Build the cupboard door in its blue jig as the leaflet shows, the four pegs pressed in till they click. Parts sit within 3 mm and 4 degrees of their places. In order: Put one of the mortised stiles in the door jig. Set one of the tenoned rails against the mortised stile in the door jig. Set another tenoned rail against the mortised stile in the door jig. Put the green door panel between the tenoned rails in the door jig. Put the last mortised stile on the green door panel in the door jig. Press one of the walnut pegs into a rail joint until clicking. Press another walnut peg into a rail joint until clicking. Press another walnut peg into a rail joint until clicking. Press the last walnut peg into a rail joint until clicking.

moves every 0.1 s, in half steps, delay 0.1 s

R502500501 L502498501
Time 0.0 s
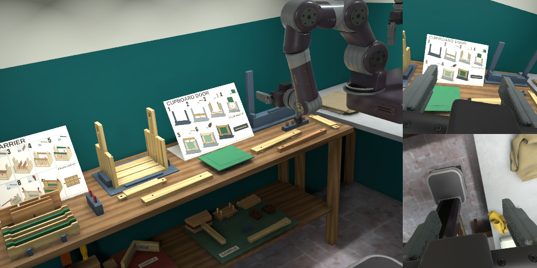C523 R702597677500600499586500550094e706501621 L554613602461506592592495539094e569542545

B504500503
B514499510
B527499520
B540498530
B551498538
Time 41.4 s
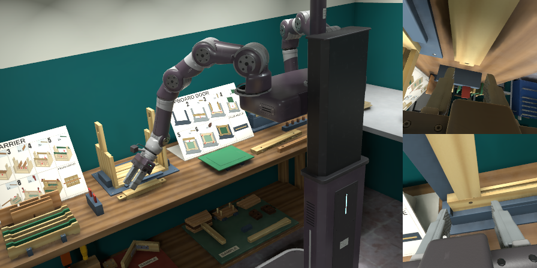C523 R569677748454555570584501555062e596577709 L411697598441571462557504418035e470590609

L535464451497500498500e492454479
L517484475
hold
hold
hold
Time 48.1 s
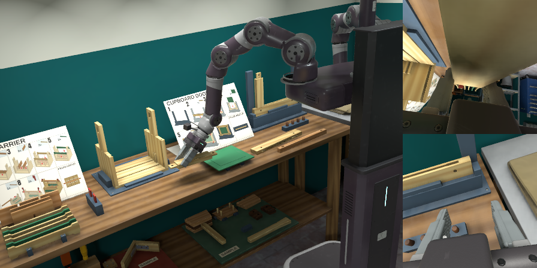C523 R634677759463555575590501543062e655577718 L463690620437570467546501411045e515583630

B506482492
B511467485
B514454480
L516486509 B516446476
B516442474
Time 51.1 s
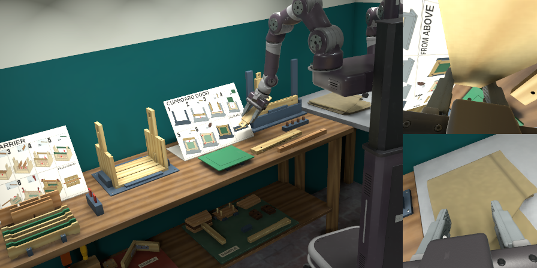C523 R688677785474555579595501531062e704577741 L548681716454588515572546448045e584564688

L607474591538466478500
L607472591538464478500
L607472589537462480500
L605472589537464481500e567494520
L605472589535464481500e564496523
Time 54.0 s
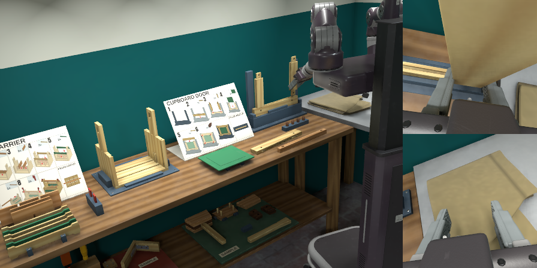C523 R688677785474555579595501531062e704577741 L614670788462571560584500554045e626583703

L489510503
L493506504
L495506503
L495504503
L496506501
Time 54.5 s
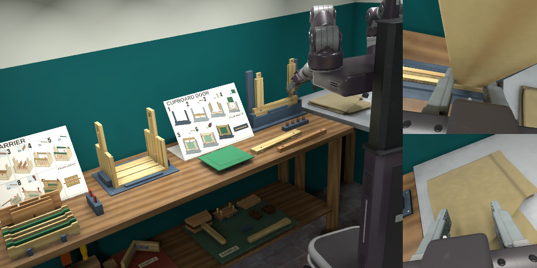C523 R688677785474555579595501531062e704577741 L613673790462570560584500554045e625587703

L496504501
L496508499
L496512499
hold
hold
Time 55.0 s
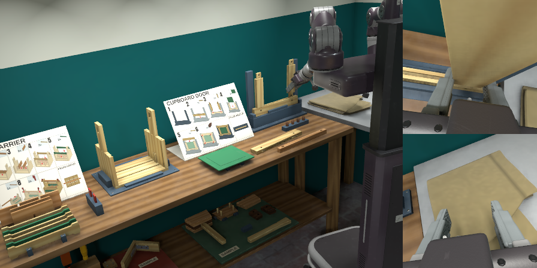C523 R688677785474555579595501531062e704577741 L612675790462570560585500553045e625589704

L499496498
hold
hold
L499500498
L498504499
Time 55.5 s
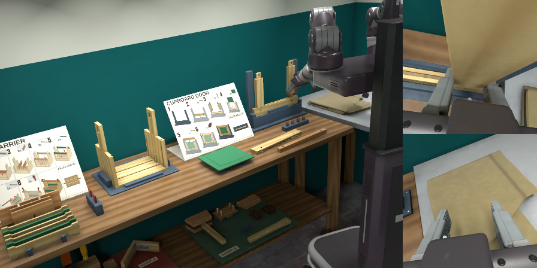C523 R688677785474555579595501531062e704577741 L612675790462570560585500553045e625589704

L498512499
L499516498
L499518498
L498516499
L499512498
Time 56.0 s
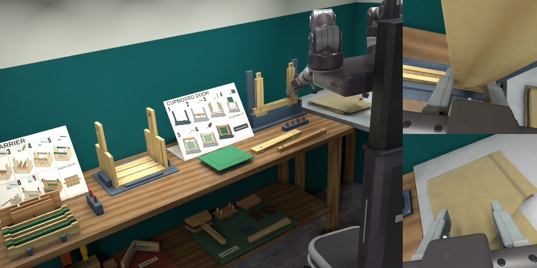C523 R688677785474555579595501531062e704577741 L612679790462570560584500554045e625593704

L499508498
hold
L499504498501500498500
hold
hold
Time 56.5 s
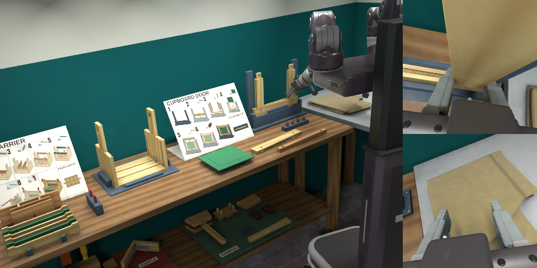C523 R688677785474555579595501531062e704577741 L612680790462570560584500554045e625594704

L499502498501500498518
L499500498
hold
L501496498
hold
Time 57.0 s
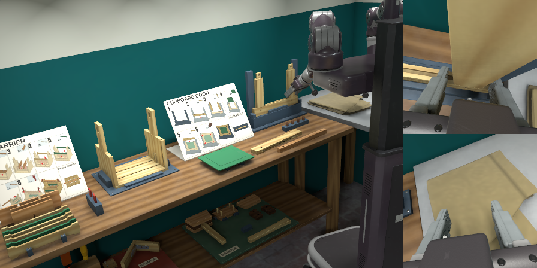C523 R688677786474555579595501531062e704577741 L612680791463570560584499554063e625594704

hold
hold
hold
hold
hold
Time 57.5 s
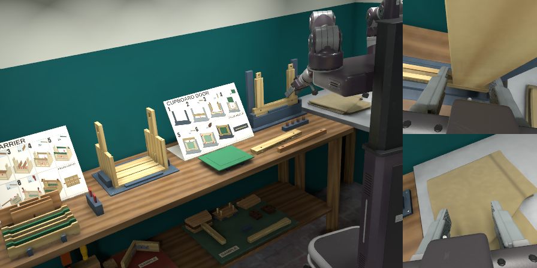C523 R688677785474555579595501531062e704577741 L612680790463570560584499554063e625594704

L497498495
hold
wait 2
L504496487
L511492476
L524484461
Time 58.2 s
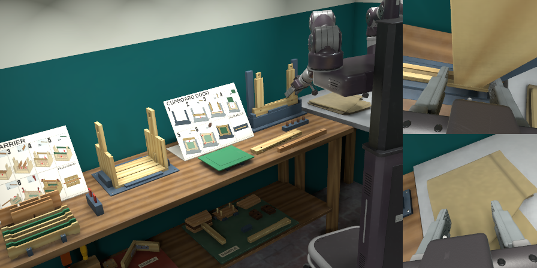C523 R688677785474555579595501531062e704577741 L613680789463570560584499554063e625593702

L532480447497498497460
L532480432491492489460
L524484424481482480463
L509486411474472467500
L496488399469466458500
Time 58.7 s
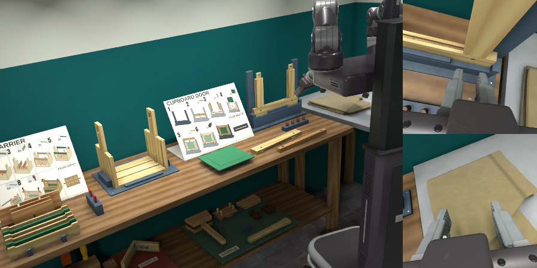C523 R688677785474555579595501531062e704577741 L620676773466579551579495561022e628577698

L480488384472464452500
L470488373477462452500
L459490367484462456500
L453492368489464459500
L448498370496466463500
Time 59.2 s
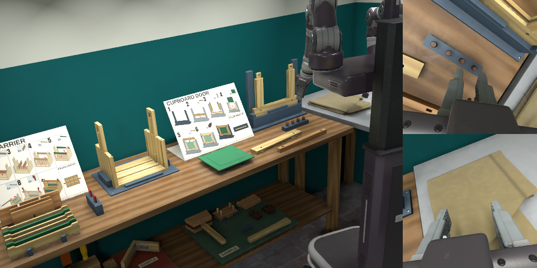C523 R688677785474555579595501531062e704577741 L612672740492596526548481586022e615555693

L443502373501466467500
L438508376506466473500
L435512379511468478500
L434516383513468483500e427510437
L431520386517468486500
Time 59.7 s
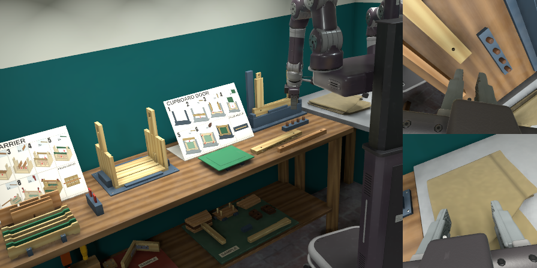C523 R688677785474555579595501531062e704577741 L595675709506594533516466593022e596552677

L426526389521468493500
L425532391523468498500
L423536392524466503500
L422538394526466505500
L420542396528466510500e370590354
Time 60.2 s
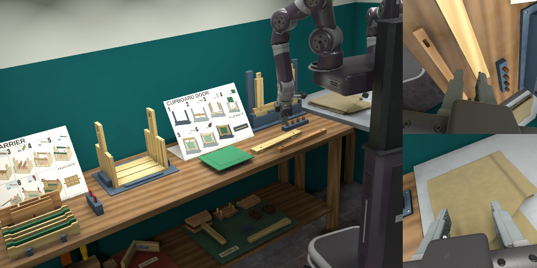C523 R688677785474555579595501531062e704577741 L578682684499586551491449586022e571565652

L420546396529466515500
L417552397528464519500
L417550397527462520500
L419552399528458525500
L418554403530456527500
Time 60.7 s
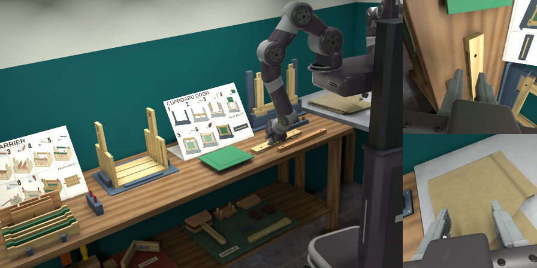C523 R687677785474555579595501531062e704577741 L556694659469567567475426563022e562591610

L417552411528452531500
L421546421526450533500
L429538438525448534500
L438528455522452533500
L458516473515462527500
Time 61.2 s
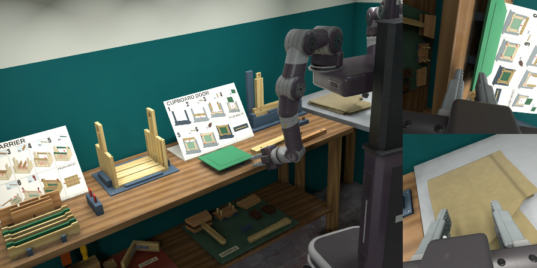C523 R688677785474555579595501531062e704577741 L534706638424532556481406528022e575619601

L475508485509474519500
L488502492504484509500
hold
L492504498
hold
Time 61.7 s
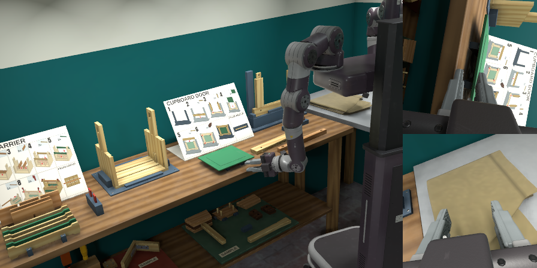C523 R688677785474555579595501531062e704577741 L531707636415523548486403521021e577625605

hold
L487500500
L477496506500502500500
L465494513500504500500
L462492516500504500500
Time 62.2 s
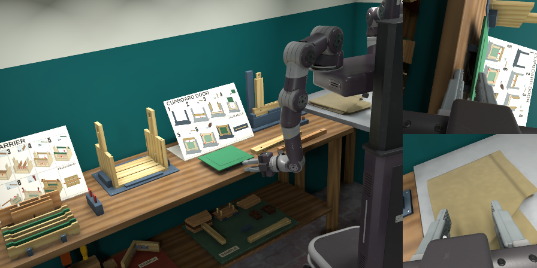C523 R688677785474555579595501531062e704577741 L525706638416523549486403521022e574625607

L463492519500504500500
L466494517
L475498514
L485498510
hold
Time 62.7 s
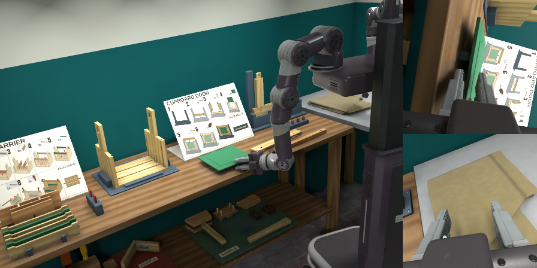C523 R688677785474555579595501531062e704577741 L519705642417523551486403521022e568624612

hold
hold
L501500498500500500479
hold
hold
L502498501
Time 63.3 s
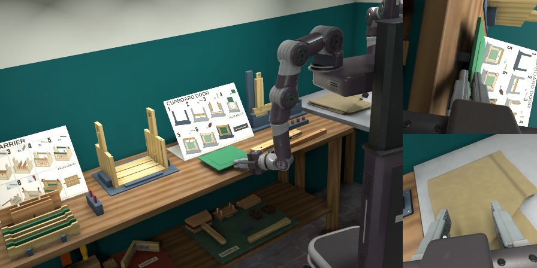C523 R688677785474555579595501531062e704577741 L518705642417523551486403521008e568624612

hold
hold
hold
L503494497
L504484495
L507470492
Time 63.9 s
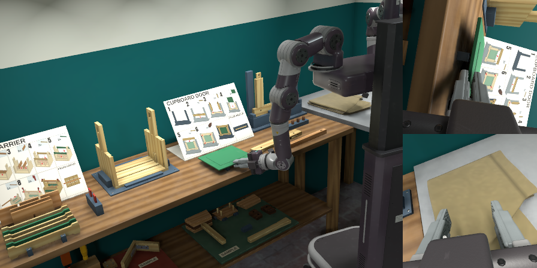C523 R688677785474555579595501531062e704577741 L519704642417522551486403521008e568622612

L510460488
L510448488499504504500
L512438495497512512500
L515420513496526522500
L520402533497538532500
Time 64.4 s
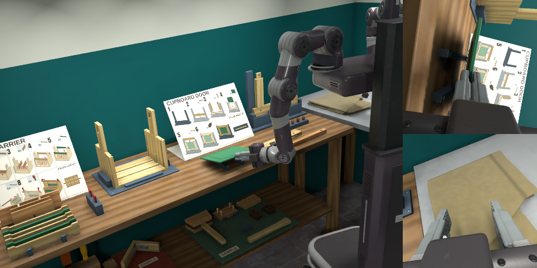C523 R688677785474555579595501531062e704577741 L521690641420519557495403524006e566611606

L528392556495548540500
L535390575492554541500
L541392587488558540500
L546398592487558538500
L551406596487558538500
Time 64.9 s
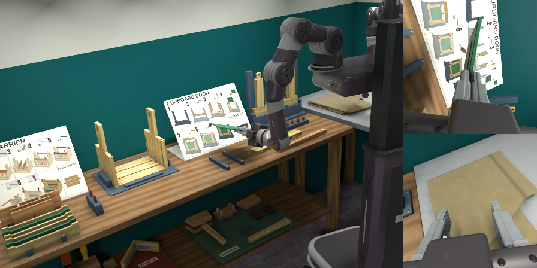C523 R688677785474555579595501531062e704577741 L529665658448505585534410526006e560592609

L555410597485560537500
L557416598485560537500
L557422598486558535500
L559426598486558535500
L561428597483558537500
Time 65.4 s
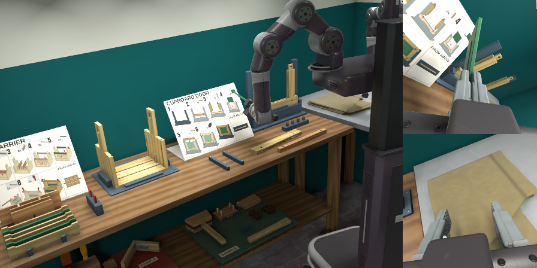C523 R688677785474555579595501531062e704577741 L543644684495510599571430511006e556568629

L561430597483556537500e537412594
L563432598485556537500
L563434598484554539500
L563436598484552539500
L561436599485550537500
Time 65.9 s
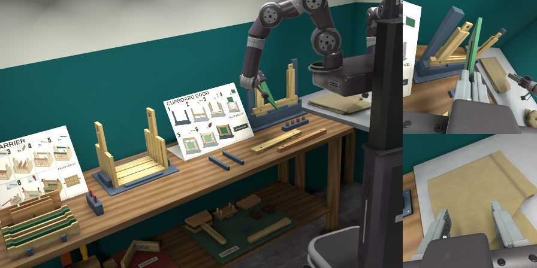C523 R688677785474555579595501531062e704577741 L560628710535533588588458480006e568545651

L559436598485550537500
L559438598487548538500
L558438600487544538500
L558440602487542536500
L558440602489540536500
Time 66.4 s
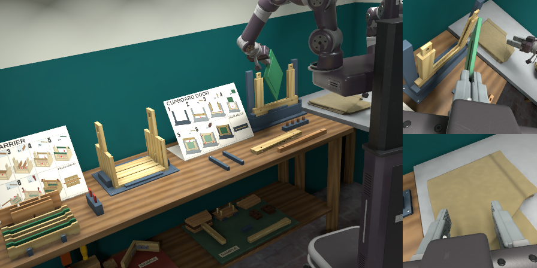C523 R688677785474555579595501531062e704577741 L576614735552560560583482447006e582530667

L557444604489538536500
L554444607487536536500
L545456605488534534500
L534468599489532532500
L519484576491524524500
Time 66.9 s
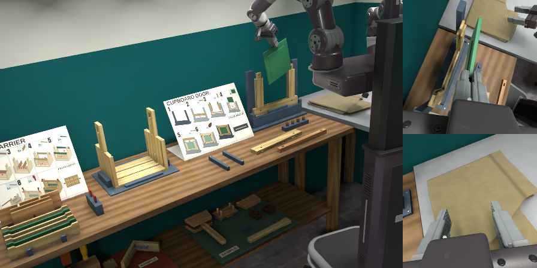C523 R688677785474555579595501531062e704577741 L589602762545583533563497422006e590531687

L508494550495516517500
L502498523500508508500
L501496504501502502500
hold
hold
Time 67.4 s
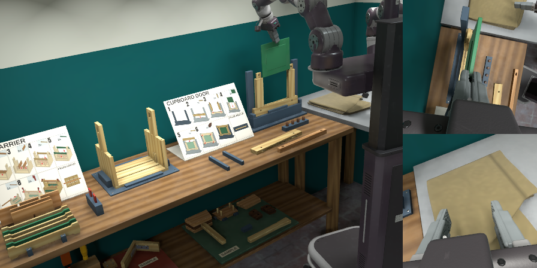C523 R688677785474555579595501531062e704577741 L591601772538589525554500416006e591535693

hold
hold
hold
hold
hold
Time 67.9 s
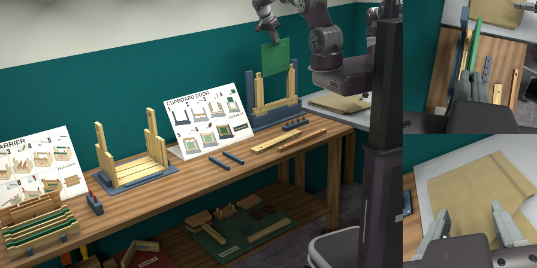C523 R688677785474555579595501531062e704577741 L591601772538589525554500416006e591535693

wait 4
L502496499498500501500
L504492501
L502492507496502501500
L499492510496502501500
L497498512498502501500
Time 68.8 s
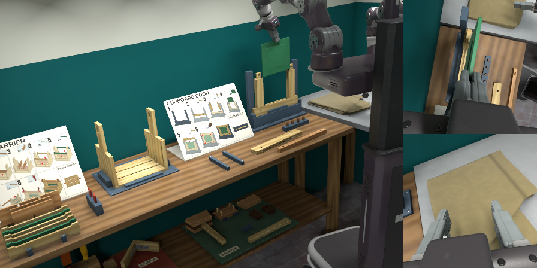C523 R688677785474555579595501531062e704577741 L591600773538590522554498416006e591538696

L495502511
L494504507
L495502503500500500500
hold
hold
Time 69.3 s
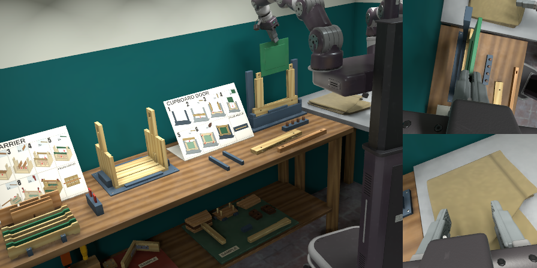C523 R688677785474555579595501531062e704577741 L590601776537590521553498415006e590541699

hold
hold
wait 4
L501498496
L501502496
L501506496
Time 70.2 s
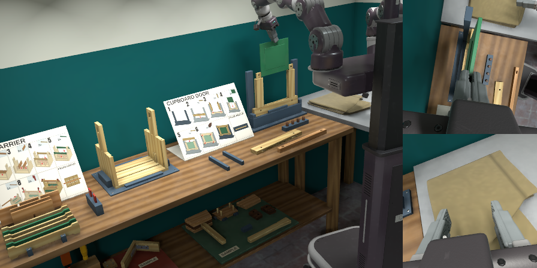C523 R688677785474555579595501531062e704577741 L590601776537590521553498415006e590541699

L499508496
L499508496
L499506498
L501502498
hold
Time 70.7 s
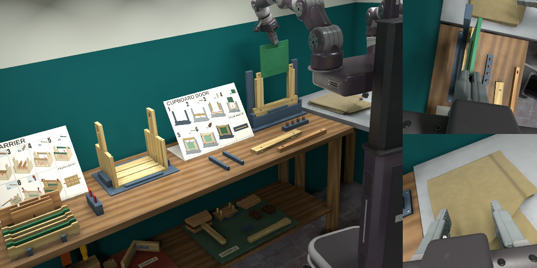C523 R688677785474555579595501531062e704577741 L590604776537590521553498415006e590542699

L501498496
hold
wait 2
L499502496
L501508496
L501522496499500502500
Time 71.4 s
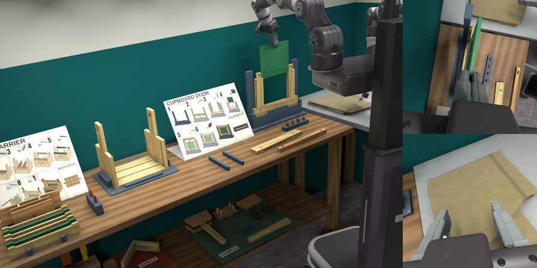C523 R688677785474555579595501531062e704577741 L590605776537590521553498415006e590542699

L501534496
L501548498
L501554498
L501560496
L499560496
